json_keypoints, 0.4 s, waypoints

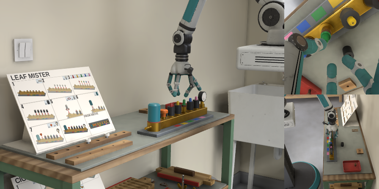R 486 -128 146, 1 0 -100, 98 -19 1, 37, tips 0 -26 147, 110 -36 132, 16 21 147, -15 21 147, -112 -36 130. Camera -163 1670 441, 42 -89 -16, -90 -43 1
{"arm": {"points": [485.1, -127.2, 266.2, 458.1, -122.2, 146.0, 513.9, -132.9, 146.4], "thumb": [0.0, -26.4, 146.8], "index": [110.0, -35.5, 131.8], "middle": [15.7, 21.5, 146.6], "ring": [-15.2, 21.5, 146.7], "little": [-111.6, -36.0, 130.1]}}

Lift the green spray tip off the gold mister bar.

{"arm": {"points": [466.4, -123.3, 236.2, 438.6, -118.4, 116.2, 494.3, -128.6, 116.2], "thumb": [0.0, -26.2, 147.0], "index": [111.8, -36.0, 129.8], "middle": [16.0, 21.0, 146.9], "ring": [-14.8, 20.9, 146.0]}}
